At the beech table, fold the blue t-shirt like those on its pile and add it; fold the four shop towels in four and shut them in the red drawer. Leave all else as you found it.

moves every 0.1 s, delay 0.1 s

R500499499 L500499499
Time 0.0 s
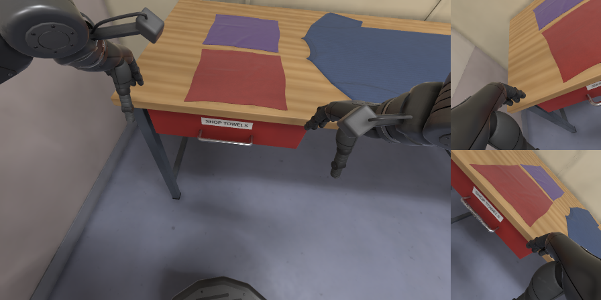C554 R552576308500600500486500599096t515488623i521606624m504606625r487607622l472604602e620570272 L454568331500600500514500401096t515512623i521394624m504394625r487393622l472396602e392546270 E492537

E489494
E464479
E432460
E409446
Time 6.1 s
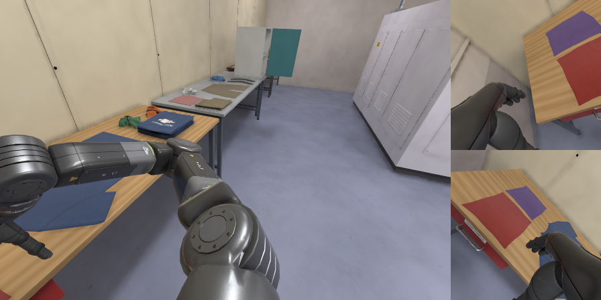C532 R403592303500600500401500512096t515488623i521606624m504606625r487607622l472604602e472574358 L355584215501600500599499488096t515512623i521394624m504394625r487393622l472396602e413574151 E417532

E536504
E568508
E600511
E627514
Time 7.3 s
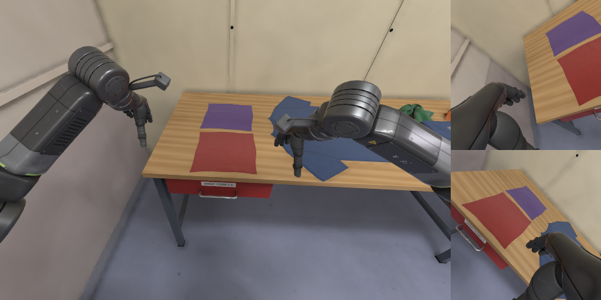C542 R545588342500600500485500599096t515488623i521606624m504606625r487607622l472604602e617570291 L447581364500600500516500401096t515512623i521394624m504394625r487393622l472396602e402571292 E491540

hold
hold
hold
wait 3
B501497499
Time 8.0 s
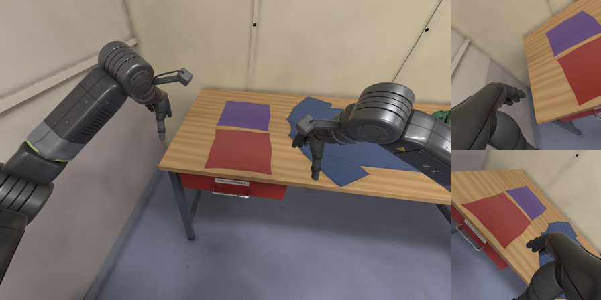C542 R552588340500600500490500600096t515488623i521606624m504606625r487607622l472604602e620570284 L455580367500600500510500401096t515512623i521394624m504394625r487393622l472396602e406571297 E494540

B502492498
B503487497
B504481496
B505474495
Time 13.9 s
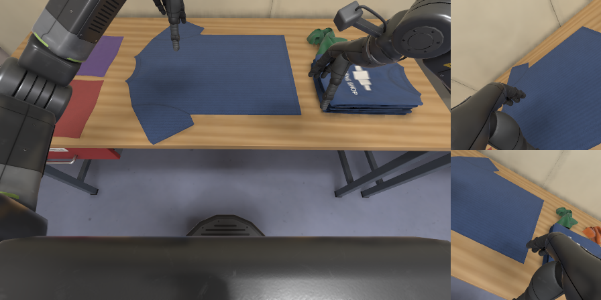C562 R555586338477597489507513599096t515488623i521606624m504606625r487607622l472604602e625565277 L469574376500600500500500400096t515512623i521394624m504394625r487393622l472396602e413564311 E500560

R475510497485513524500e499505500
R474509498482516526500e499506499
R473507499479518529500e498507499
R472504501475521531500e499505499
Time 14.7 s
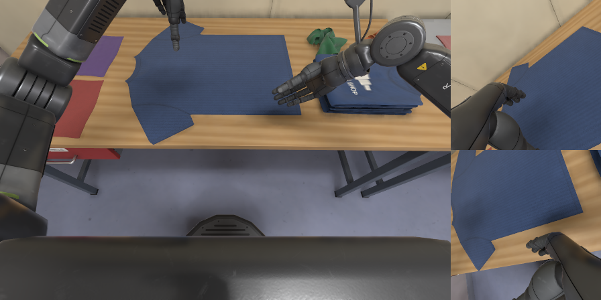C562 R531588339408533479516580558096t515488623i521606624m504606625r487607622l472604602e624569277 L469574376500600499500499400096t515512623i521394624m504394625r487393622l472396602e413564311 E500560

R481481513463525535500e498506500
R483474513466521535500e499505499
R486468513467518535500e499505500
R490464513468516534500e499504500
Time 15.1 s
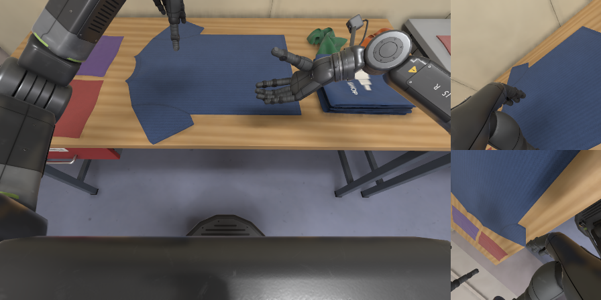C562 R524578346402481508482598510096t515488623i521606624m504606625r487607622l472604602e623572277 L469574376500600499500499400096t515512623i521394624m504394625r487393622l472396602e413564311 E500560

R495465516468515534500e498505500
R501468520467514534500e498504500
R506473524466514533500e498504500
R511478528464515532500e499503500
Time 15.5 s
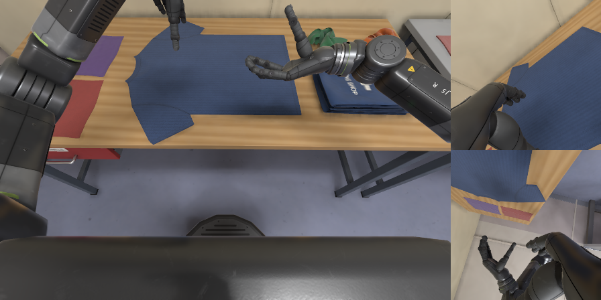C562 R524563355425451544438575477096t515488623i521606624m504606625r487607622l472604602e622573277 L469574376500600500500500400096t515512623i521394624m504394625r487393622l472396602e413564311 E500560

R515484531463515531500e498504501
R519489533462515531500e498505501
R521496534463515530500e497505502
R522502534464516528500e496504503
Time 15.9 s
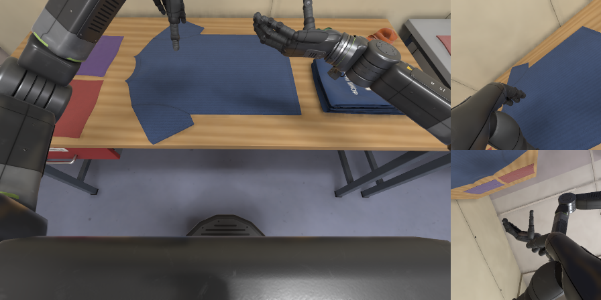C562 R532558370460460582409524467096t515488623i521606624m504606625r487607622l472604602e622574277 L469574376500600499500499400096t515512623i521394624m504394625r487393622l472396602e413564311 E500560

R521508532463515527500e496503504
R520513528464515525500
R518515525465514523500
R516513522467513520500e494501509
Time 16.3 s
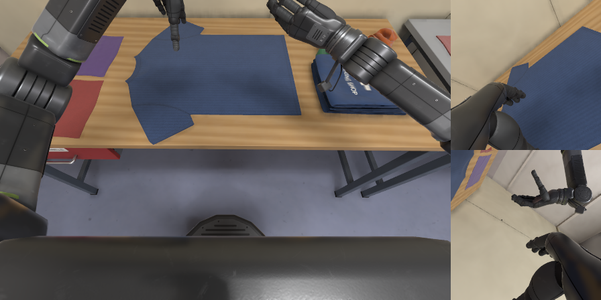C562 R542564384488499599404476488096t515488623i521606624m504606625r487607622l472604602e620576279 L469574376500600499500499400096t515512623i521394624m504394625r487393622l472396602e413564311 E500560

R513509518468512516500e492500512
R510509513469511512500e491500513
R507510507471509509500e491499513
R507517502471507508500e492498511
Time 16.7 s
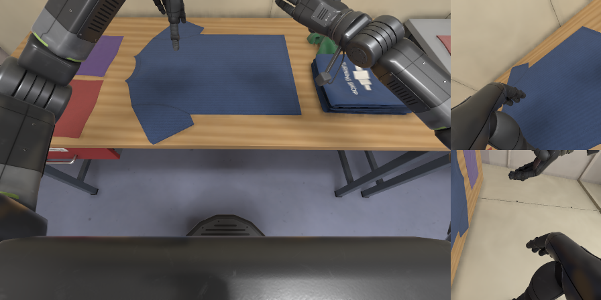C562 R548571390500541591412457519096t515488623i521606624m504606625r487607622l472604602e617575283 L469574376500600500500500400096t515512623i521394624m504394625r487393622l472396602e413564311 E500560

R508525498470506506500e494497509
R511533493468505505500e496497507
R513539488468506505500
R515541484468506504500 L499499499
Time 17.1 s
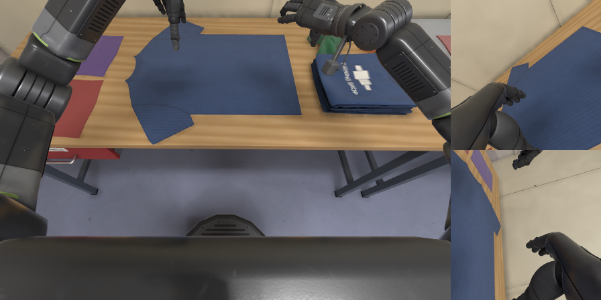C562 R552584388502576565418464544096t515488623i521606624m504606625r487607622l472604602e615574286 L469574375500600500500500400096t515512623i521394624m504394625r487393622l472396602e413564311 E500560

R515541481470507503500
R515538479472507503500
R514533479475506503500
R513527480478505502500
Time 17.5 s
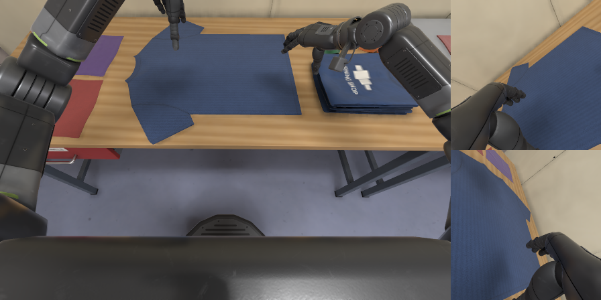C562 R557599381502594534424480561096t515488623i521606624m504606625r487607622l472604602e615574287 L469574375500600500500500400096t515512623i521394624m504394625r487393622l472396602e413564311 E500560

R510520482482504501500
R507515485485504501500
R505510488489503501500e500496501
R503506492493502500500
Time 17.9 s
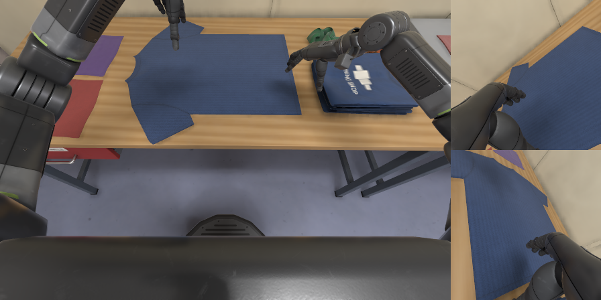C562 R562610372500600505429497570096t515488623i521606624m504606625r487607622l472604602e615574286 L469574375500600500500500400096t515512623i521394624m504394625r487393622l472396602e413564311 E500560

R502502496496501500500
hold
hold
R499498499
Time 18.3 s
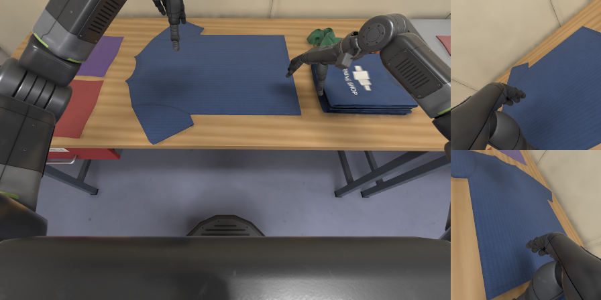C562 R563612371500600499429500571096t515488623i521606624m504606625r487607622l472604602e615574287 L469574376500600499500499400096t515512623i521394624m504394625r487393622l472396602e413564311 E500560

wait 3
R499498499
R498497498
hold
hold
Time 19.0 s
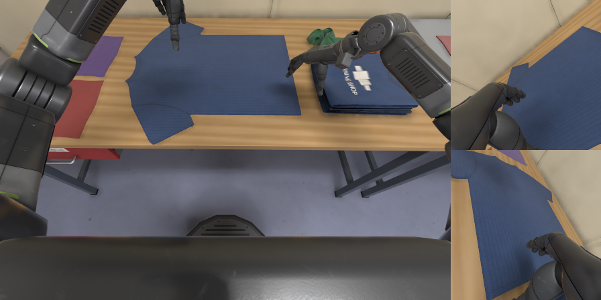C562 R563611370500600500429500571096t515488623i521606624m504606625r487607622l472604602e615574286 L469574376500600500500500400096t515512623i521394624m504394625r487393622l472396602e413564311 E500560

hold
Rm500499500 L498499497r500501500
Rt500502501i500498501m500498500r500498500l500498501 L496500494500501500500t500498501i500502501m500502500r500502500l500501501
R499499499t500505501 L492501490500503500500t500495502i500503501r500502500
Rt500502501m500498500 L488502486500504500500t500498501i500502501r500502500
R499500499t500504501i500497501r500496500l500498501 L484505481500505500500t500497501i500503501m500501500r500504500l500503501
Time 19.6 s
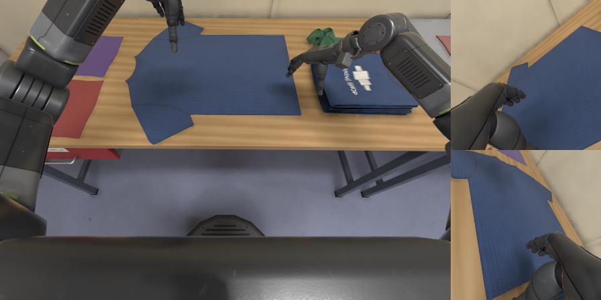C562 R563611370500600500429500571096t515489623i521604625m504605625r488605622l472603603e615573286 L467575374500600500498500400096t515510624i521396625m504395625r488395622l472397603e411565310 E500560

R499501499t500513503i500492502m500496500r500493500l500496502 L482508477500507500500t500488503i500508502m500504501r500507500l500505503
R499503499t500502500i500497500m500498500r500498500l500501500 L480512474500508500500t500498500i500501500m500502500r500502500l500499500
R499504499t500502500i500497500m500495500r500496500l500498501 L479516473500509500500t500498500i500504500m500507500r500505500l500501501
R499506499i500498499m500495500r500495500l500495502 L479520473500509500500t500502499i500501499m500509500r500505500l500503501
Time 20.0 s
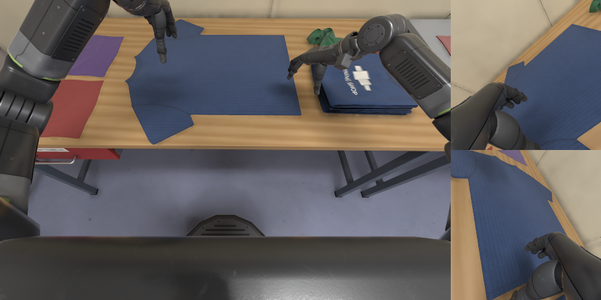C562 R563612370500600500429500571086t515498626i521598626m504602625r488600622l472600604e615574286 L461578366500600500490500401086t515502626i521402627m504398626r488401622l472400604e401569304 E500560

R499507499t500503500i500494500m500493500r500493500 L480522474500509499500t500496499i500505499m500506499r500507500l500506503
R500508499t500508500i500496500m500495500r500495500l501496502 L481524476499509499500t500492500i500508500m500505500r500505500l500508503
R500508499501500500500t500506499i500495500m500493500r500495500l501493503 L482527477499509500500t500490500i500505500m500505500r500505500
R500509499t500506499r500495500l501492503 L484529480500509500500t500496500i500505500m500505500r500505500l501508502
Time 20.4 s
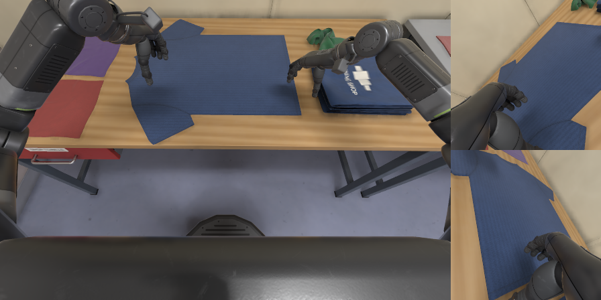C562 R563615370500600500429500571079t515500626i521594626m504595625r488594622l472596606e615575286 L453587355500600500477500403078t515500625i521407625m504406625r488407622l472405607e389575292 E500560

R500511499t500508499i500494500m500493500r500493500l500491502 L486531481500509500500t500495500i500506500m500507500r500507500l500507501
R500512499t500509500i500490500m500495500l500493501 L487533483500509500500i500509500l500507501
R500512500t500504500i500489500m500493500r500493500 L488534484500509500500t500495500i500506500m500507500r500507500l500507500
R500513500t500503500i500491500m500490500l500496500 L489536485500509500500t500491500i500504500l500505500
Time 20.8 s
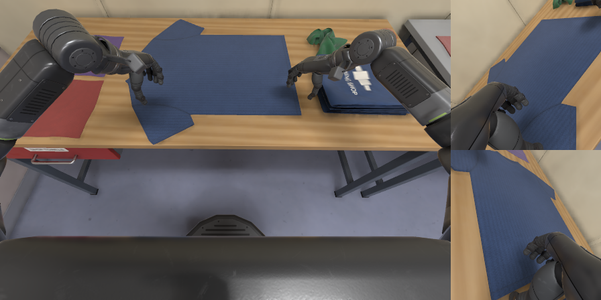C562 R563620370500600500429500571063t515509624i521587626m504587625r488587622l473585609e615577286 L447600348500600500465500406064t515493625i521415626m504413625r488414622l472415609e381579279 E500560

R500514499t500505500m500493500r500493500l500497500 L491536487500509500500t500490500i500505500m500507500r500505500l500505500
R500515499t500508500i500495500m500495500l500497500 L493537489500509500500t500491500i500505500r500505500l500504500
R500515499t500503500m500495500r500495500l500497500 L494537491500507500500t500497500i500505500m500505500r500505500
R500517499t500504500r500496500l500497500 L495539492500504500500i500501500m500502500r500505500
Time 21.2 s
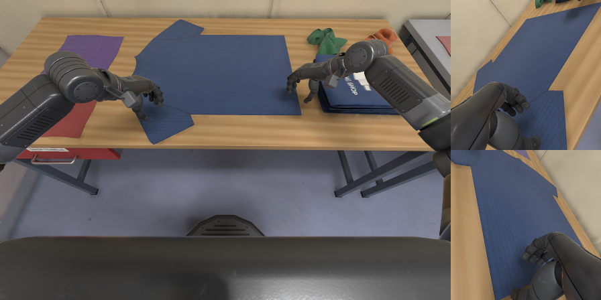C562 R563625371500600500429500571050t515514625i521578626m504579625r488580622l473581610e614579285 L444613344500600500455500411049t515484625i521421626m504420625r488420622l472421609e376581269 E500560

R500517499t500506499i500495499m500498500l500497500 L496538494t500491498i500506499m500503499
R500516499t501514497i500492498m500497499 L498534496t500498500i500502500m500502500
R500514499t500501500i500499500m500499500 L499528497t500495499i500504500
R500510499i500503501 L499520498t500503500i500499500m500501500
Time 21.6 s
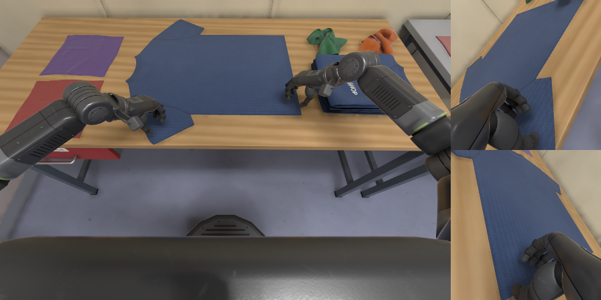C562 R563633371500600500429500571035t515523624i521571625m504575625r488576622l473577610e613582285 L442630341500600500450500413037t515477624i521427625m504424625r488425622l472423609e375585264 E500560

R500505500i500505501 L499511499m500501500
R500502500 L500504499
hold
Rt500499500
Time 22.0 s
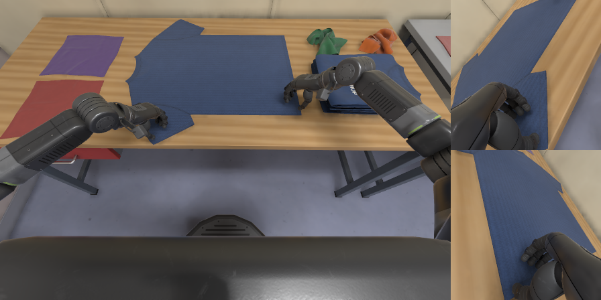C562 R563636371500600500429500571039t515520624i521574625m504574625r488575622l473577610e612583285 L442636341500600500450500413039t515480624i521426625m504425625r488425622l472423609e376587262 E500560

L500499499
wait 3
L500498499
hold
L500498499
hold
hold
L500500499
R500501499 L500501499
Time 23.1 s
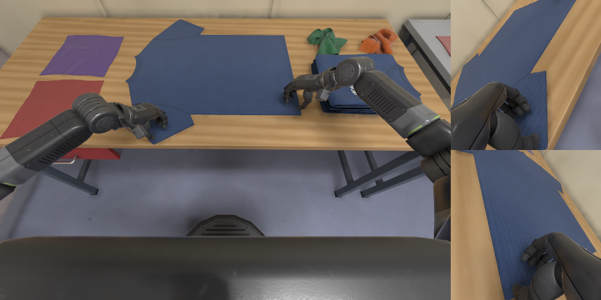C562 R563636371500600500429500571040t515519624i521574625m504574625r488575622l473577610e612584285 L442636340500600500450500413040t515480624i521426625m504426625r488425622l472423609e376586262 E500560

R500502499 L500502499
R500503499 L500503499
R500503499 L500503499
R500503499 L500503499
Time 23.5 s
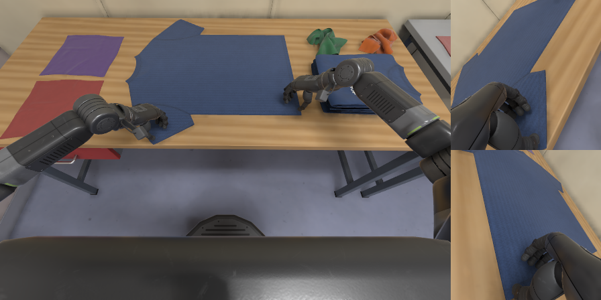C562 R563637371500600500429500571040t515519624i521574625m504574625r488575622l473577610e612584285 L442637340500600500450500413040t515480624i521426625m504426625r488425622l472423609e376587262 E500560

R500502499 L500503499
R500502499 L500503499
R500502499 L501503499
R500503500 L501502499
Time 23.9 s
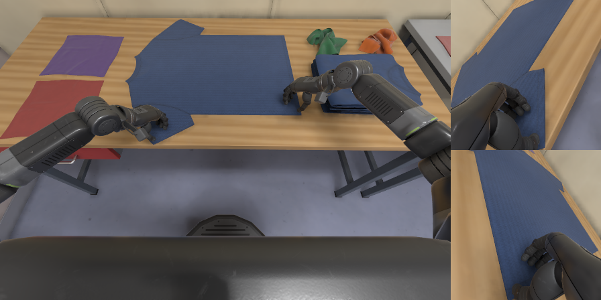C562 R563639371500600500429500571040t515519624i521574625m504574625r488575622l473577610e612584284 L442638340500600500450500413040t515480624i521426625m504426625r488425622l472423609e376587262 E500560

R500503500 L501502499
R500503499 L500502500
R500502499 L500503500
R500502499 L500503499
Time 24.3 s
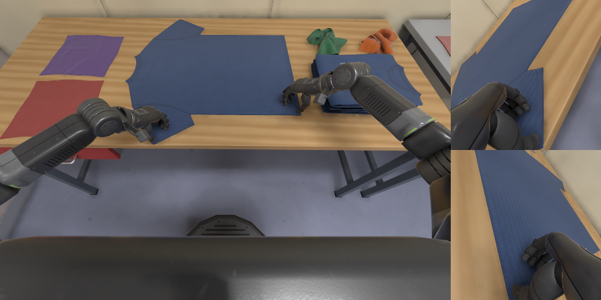C562 R563640371500600500429500571040t515519624i521574625m504574625r488575622l473577610e611585284 L442640340500600500450500413040t515480624i521426625m504426625r488425622l472423609e376588262 E500560

R500503499 L500503499
Rm500501500 L500503499
R501503499 Lt500501501
hold
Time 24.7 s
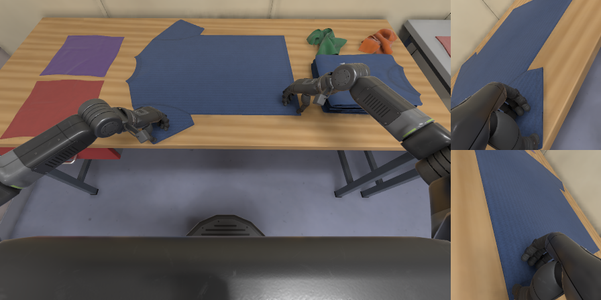C562 R563640371500600501429499571040t515519624i521574625m504574625r488575622l473577610e611585285 L442640341500600501450501413039t515480624i521426625m504426625r488425622l472423609e377588262 E500560

hold
Li501499501m500499501
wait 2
Ri501500500 L499504499m499499501
hold
R500504500t500501500i500499500r500496500l500498500 Lt500499500i500501500m500501500r500502500l500502500
Rt501509499i500495500m500498500r500494500l500494500 L500504500t500498500
R499503500t501519496i499490498m500495499 L500503500r500504500l500504500
R499503501t503531491i499484496m500492498r500496500 L501503501t501488498i500506499m500503499r500506500l500506500
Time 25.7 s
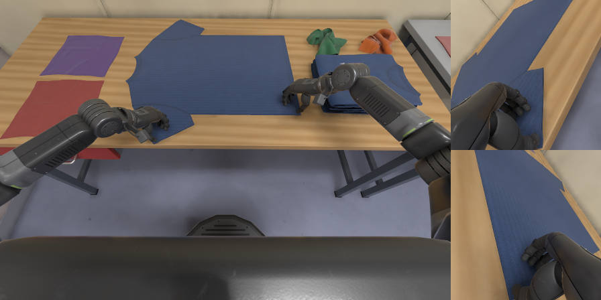C562 R563640371500600501429499571039t515520624i521573625m504574625r488572622l472575610e611585285 L442640341500600501450501413038t515480625i521427626m504427625r488427622l472424609e377588262 E500560

R499503501t503533487i499481494m500489497r500496500l500496500 Lt502477494i499512497m500506498l500506500
R500502501t502521491i500485496m500491498r500495500l500495500 L500503501t503466488i499518495m500510497r500504500
R499502500t501508497i500491498r500495500l500494500 L500503500t503468486i499519494m500511497r500503500l500504500
R499502500t500503500i500492499m500497501r500495500l500495500 L500502500t502481491i500513496r500504500l500504500
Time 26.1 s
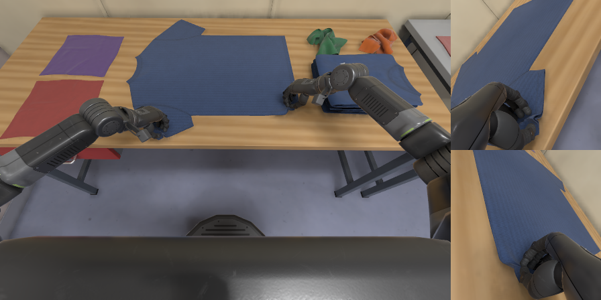C562 R562641371500600501429499571000t517548617i520561622m504564622r488567622l472570610e611586285 L443640341500600501450501413017t516465622i521435624m504431624r488432622l472430609e377589262 E500560

R499502500t500501501i500494500r500496500l500496500 L501501501t501489495i500511497r500505500l500505500
R498503501t499500501r500496500l500496500 L501502502t501490496m500503500r500505500l500505500
Rt499500501m500497500r500496500l500496500 Li500512497r500504500
R498504501t499500501i500497499 L501503501t501491497m500503501r500503500l500503500
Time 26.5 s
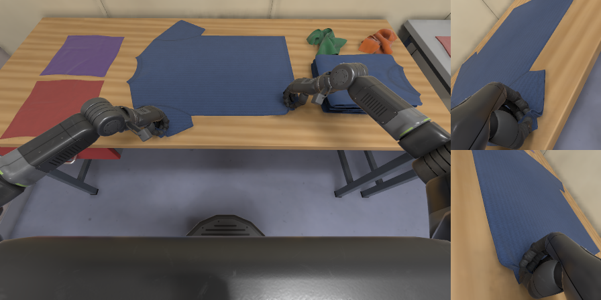C562 R562641372500600501429499571000t517545619i521558624m504561624r488561622l472563610e610586286 L443641342500600501450501413000t517453618i521439623m504440622r488438622l472436609e378589263 E500560

Rt500505499i500495499m500497500r500497500l500498500 L501503501t501486494i500514496m500504500r500503500
R499503500t501507498l500498500 L501504501t501486494l500502500
R499503501t501513495i500493498m500496499r500498500 L501504501t502482491i499517494m500506498r500503500l501503500
R498504501t502515494i499491497r500498500l500498500 L501503501t501482491
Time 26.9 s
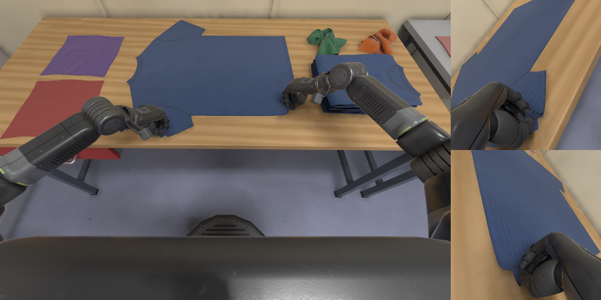C562 R561641373500600501429499571000t516544621i521556623m504559624r488557622l472560610e610586286 L443640343500600501450501413000t518454619i522440624m504442623r488441622l472439609e378589264 E500560

R498504501t503521489i499488495m500493498r500498500 L501503502t502477488i498520493m501506498r500502500l500502500
Rt503522488i499488495r500498500l500498500 L501504502t502475486i498521492m501506498l500502500
R499503501t504527484i499485493m501491497 L501504502t503474485i499522491m501507498r500502500
R499503501t504525485i499484493l501498500 L500504502t504473484i501524490m500508497r500502500l500502500
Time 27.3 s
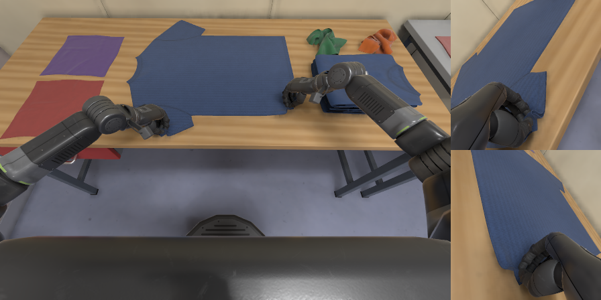C562 R561641373500600501429499571000t516548620i520554623m504557624r488555622l472558610e609586287 L444640344501600501450501413000t517453620i519440625m504444623r488444622l472442609e378590265 E500560

R499504501t504525485i500483492m501491496r500499500 Lr500502500l500502500
R499504501i502482492 L500503500t503473484r500502500l500502500
Rt504525484i503481491m501490496r500498500l500499500 Li503525490m501507497
Ri502480491 Lt505473484l500501500
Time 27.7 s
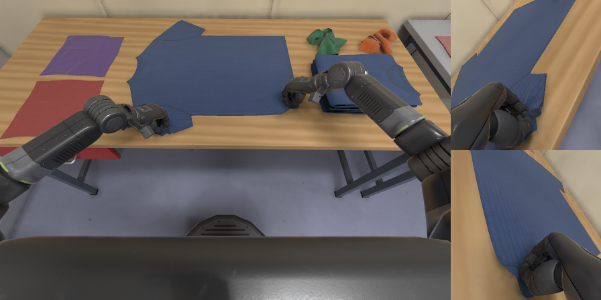C562 R560641374500600501429499571000t516549619i518556624m504557624r488554622l473556610e609586288 L444640344501600501450501413000t516453620i515439625m503446623r488446622l472444609e379590265 E500560

R499504499t504525485 Li503526489m501508496r500501500l500501500
Rl500499500 L500504499t502473484r500502500
Lm500506497l500501500
Ri500479490m500489495 Lt502473483
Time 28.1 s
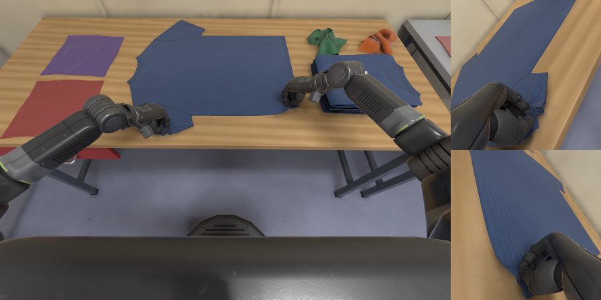C562 R560641374500600501429499571000t517550619i520556624m504557624r488553622l472555610e609586287 L444640344501600501450501413000t519452620i522439626m504448622r488447622l472445609e379590265 E500560

Rt504525484r500499500 Li499527488
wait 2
R500503499 L499503500
R500501499 L499500500
R500497499 L499497500499500501500
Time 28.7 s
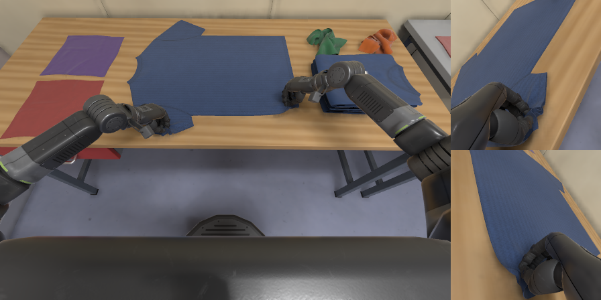C562 R560641374500600501429499571000t516551619i520556625m503557624r488552622l472554610e608586288 L444640344501600501450501413000t518451620i520439626m504448623r488448622l472446609e379590265 E500560

R500493498 L499493499499500501500
R500490496499500500500 L499490496499500501500
R500490491i500478490l500499500 L499490492
R500492487 L500492487
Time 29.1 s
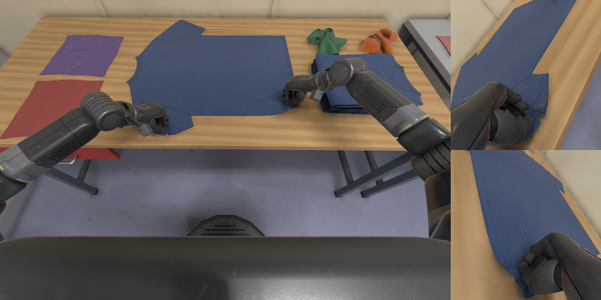C562 R560638372500600500429500571000t516551619i520557625m503557625r488552622l472554610e609585286 L444637342499600499450499413000t518451620i520438626m504448623r488448622l472446609e378589265 E500560

R500494483 L500495483
R501496481m502489495 L500496481
R501497483 L499497483
R501498486 L499498486
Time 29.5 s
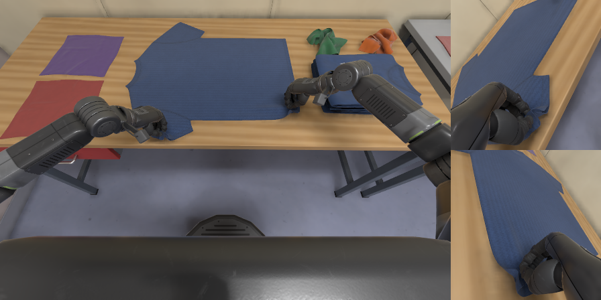C562 R560636366500600500429500571000t517551619i518557625m504557625r488552622l472553610e613584283 L444636336499600499450499413000t518451620i520438626m504448622r488448622l472446609e376587262 E500560

R500499492 L500499492
Ri501477489 L500499497499500500500
hold
hold
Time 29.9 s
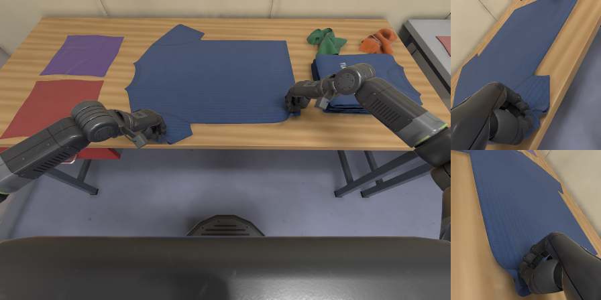C562 R560636363500600500429500571000t517551619i520557625m505557625r488552622l472553610e616584280 L443635334499600499450499413000t518451620i520438626m504448623r488448622l472446609e374586260 E500560

Rt503525484m500488494 L500500499
hold
Rr500499500
L500500499
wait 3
R500500497 L500499497
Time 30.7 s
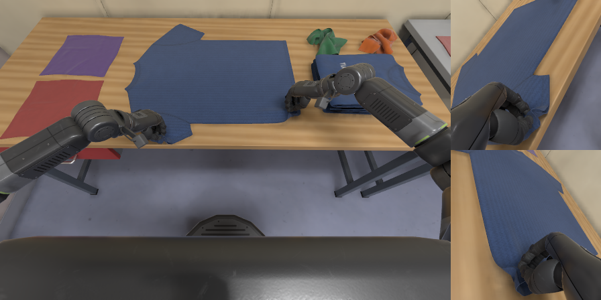C562 R560636363500600500429500571000t517552619i522556625m504557625r488551622l472553610e615584280 L443636334499600499450499413000t518451620i520438626m504448622r488448622l472446609e374586259 E500560

R500500493 L500499493
R501499487 L500499486
R501499481 L500499480501500500500
R500499475 L500499476
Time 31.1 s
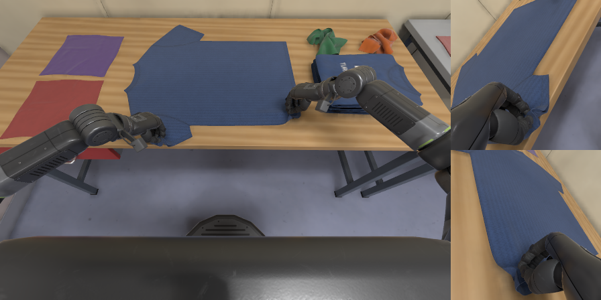C562 R560636360500600500429500571000t517552619i522556625m504557625r488551622l472553610e617584278 L443636330499600499450499413000t518451620i520438626m504448622r488448622l472446609e373585258 E500560

R500499473 L500499473
R500499471 L500499471
R500499471 L500499471500500499500
R500499472 L500499472
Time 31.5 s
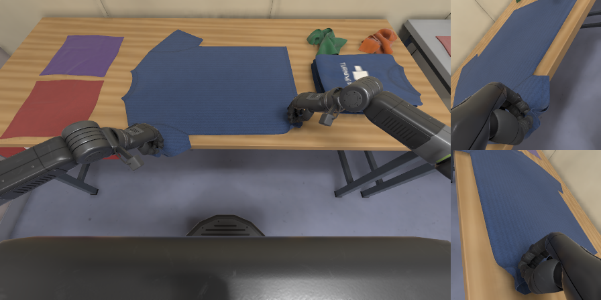C562 R560636349500600500429500571000t517552619i522557625m504557625r488551622l472553610e622582271 L443636319499600500450499413000t518451620i520438626m504448622r488448622l472446609e370581252 E500560

R500499472 L500500472
R500500472 L500500472
R500500473 L500500472
R500500475 L500499475
